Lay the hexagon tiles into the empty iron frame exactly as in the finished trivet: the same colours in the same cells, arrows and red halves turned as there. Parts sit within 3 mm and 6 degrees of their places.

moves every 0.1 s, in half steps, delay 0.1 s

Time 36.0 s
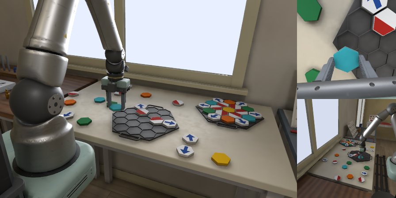C523 R470597462500600500596500471053e451465412

R600502448500504500500
R598504449500506500500
R599506451500506500500
R598510449499504498500
R594512451499504498500
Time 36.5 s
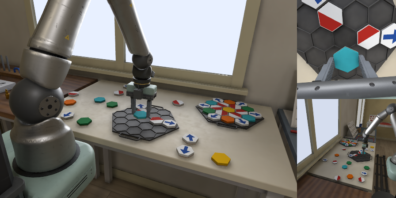C523 R498598447499600500594501466053e463466407

R580512459500504500500
R561512469500504500500
R534508483
hold
hold
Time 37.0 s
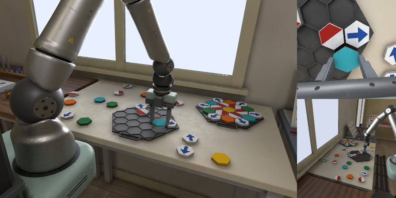C523 R514601439500600500593500463053e474469405

hold
R498518501
R498534501
R498528501
R500514500500500500515
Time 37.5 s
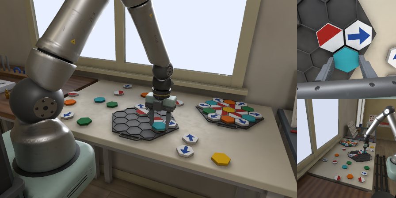C523 R514606439500600500593500463053e476471407

R500506500
hold
hold
R499500498
hold
R500500500
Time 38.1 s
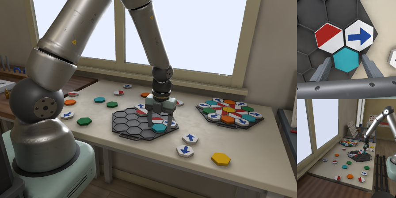C523 R514607439500600500593500463068e477472407

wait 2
R506472498500504500500
R517446493500508500500
R548452475500510500500
R581478461500514500500
R598500453500516500500
